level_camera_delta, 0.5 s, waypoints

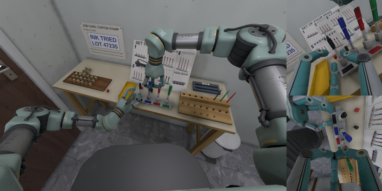R 52 420 434, 0 100 1, 85 0 53, 7, tips 0 -11 132, 10 6 132, -10 6 132. L -47 512 468, 53 0 85, 85 0 -53, 36, tips 0 26 146, 23 -13 146, -23 -13 147. Base. Camera 594, 0 75 66, 100 0 0

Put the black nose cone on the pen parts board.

R647535449499576500493t500511493i485494489m513490488 L499500500500501500500t500500500i501500500m499500500 B500500500
